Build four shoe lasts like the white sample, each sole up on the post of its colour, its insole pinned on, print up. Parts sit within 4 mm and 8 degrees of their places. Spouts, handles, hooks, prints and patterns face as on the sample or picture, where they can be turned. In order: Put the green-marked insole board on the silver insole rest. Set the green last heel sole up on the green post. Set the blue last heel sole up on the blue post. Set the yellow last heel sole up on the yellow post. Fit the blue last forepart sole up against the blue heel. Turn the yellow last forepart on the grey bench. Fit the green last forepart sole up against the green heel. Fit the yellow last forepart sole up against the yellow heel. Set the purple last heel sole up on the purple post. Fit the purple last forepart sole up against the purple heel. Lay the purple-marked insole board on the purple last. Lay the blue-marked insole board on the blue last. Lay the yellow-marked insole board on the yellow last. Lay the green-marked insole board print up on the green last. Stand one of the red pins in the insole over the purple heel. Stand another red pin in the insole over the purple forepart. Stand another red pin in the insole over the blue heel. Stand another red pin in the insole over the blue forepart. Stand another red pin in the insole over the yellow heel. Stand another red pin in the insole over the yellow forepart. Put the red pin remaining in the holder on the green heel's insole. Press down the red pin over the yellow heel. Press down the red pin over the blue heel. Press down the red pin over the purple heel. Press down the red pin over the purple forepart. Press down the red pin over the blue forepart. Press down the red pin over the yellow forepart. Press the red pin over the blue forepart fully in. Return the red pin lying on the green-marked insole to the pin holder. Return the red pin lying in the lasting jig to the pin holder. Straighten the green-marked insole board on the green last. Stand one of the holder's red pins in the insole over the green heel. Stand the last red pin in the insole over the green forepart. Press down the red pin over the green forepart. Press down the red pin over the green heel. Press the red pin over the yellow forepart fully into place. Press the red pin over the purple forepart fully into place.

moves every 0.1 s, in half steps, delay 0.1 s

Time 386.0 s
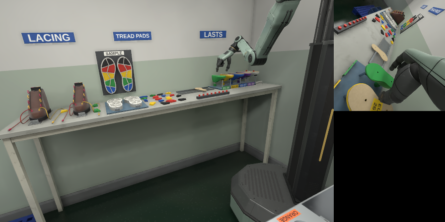C518 R619536620489596526404497471047t519512649i519604650m508552589r487548580e654515540

R408520413528492510500t500502500i500495500
R412534418528492512500t500498500i500499500
R418552423528494512500t500504500i500496500m500500499r500501499
R422570430528494512500t500501500i500498500m500500501r500501500
R427578432526494511500m500500501
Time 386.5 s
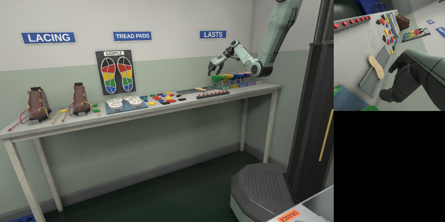C518 R594543598479585549407498464038t519517649i519594650m508553589r487548580e648530510

R431576437524496510500t500501500
R445566451519496507500r500499500
R459556467515496506500
R475546487
R487536502
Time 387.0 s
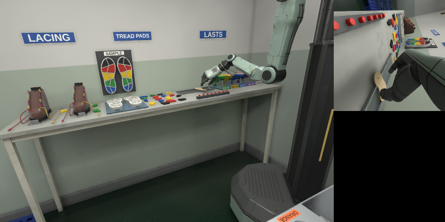C518 R577559585472573563408499460035t519519649i520593650m508552590r487548580e651535486

R495522506
hold
hold
R499508506
R496516512
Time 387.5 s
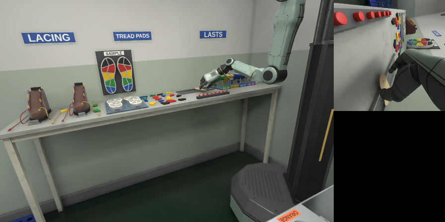C518 R575565584471571564409499460035t519519649i520593650m508552590r487548580e651535485

R495520513501498503500
R494518511t500501500i500498500
R497514505t500505500i500495500
R499508502
Rt500504500i500495500
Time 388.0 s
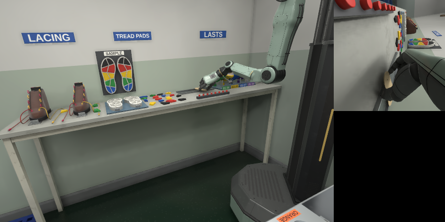C518 R574570587469570564409498459032t519520649i520591650m508552590r487548580e650535487

Rt500504500i500495500
Ri500495500
Rt500504500i500495500
R500500500t500501500i500498500m500500499
Rt500503499i500497499m500500497r500501497
Rt500505499i500495499m500499496r500500496
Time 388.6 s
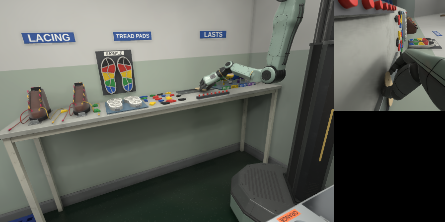C518 R574570587469570564409498459025t519525649i520586650m508552589r487548580e650535488

Rm500500496
Rm500500496r500501497
hold
Rm500500498r500501498
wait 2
R500492500
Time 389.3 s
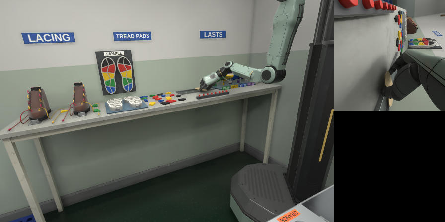C518 R574570587469570564409498459024t519525649i520585650m508552583r487550574e650535488

R500484500
R500480500
R500480500
R500480500
R500482500
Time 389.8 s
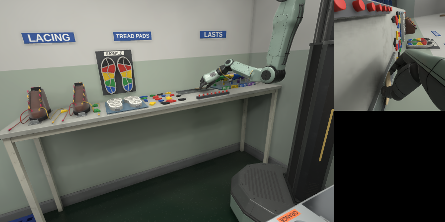C518 R574566587469570564409498459024t519525649i520585650m508552583r487549574e650535488

R500490500
hold
hold
R500490500
R500480500
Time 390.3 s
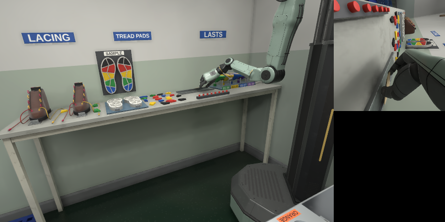C518 R574564587469570564409498459024t519525649i520585650m508552583r487549574e650535488

R500472500
R500470500
R500470500
R500470500
R500470500
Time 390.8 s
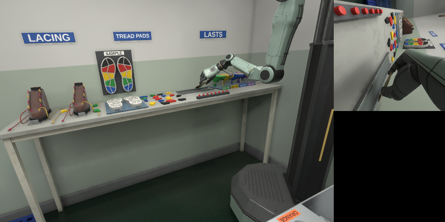C518 R574557587469570564409498459024t519525649i520585650m508552583r487549574e649535490

R500470500
R500472500
R500478500
R500488500
hold
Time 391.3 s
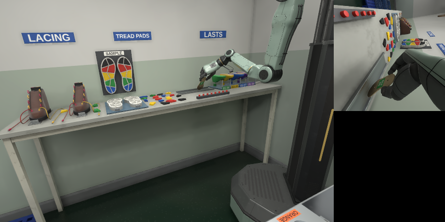C518 R574549587469570564409498459024t519525649i520585650m508552583r487549574e648535492

hold
R498488499
R498478499
R500472500
R500470500
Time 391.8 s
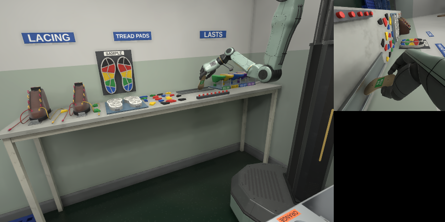C518 R573546587469570564409498459024t519525649i520585650m508552583r487549574e648534493

R501468498
R502470496
R504478488
R507486481
R509494478498498499500
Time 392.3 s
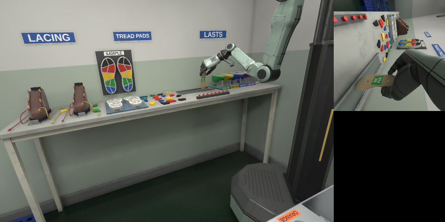C518 R574539585469570564409498459024t519525649i520585650m508552583r487549574e647534494

R507498481
R504502488500500500500
hold
hold
hold
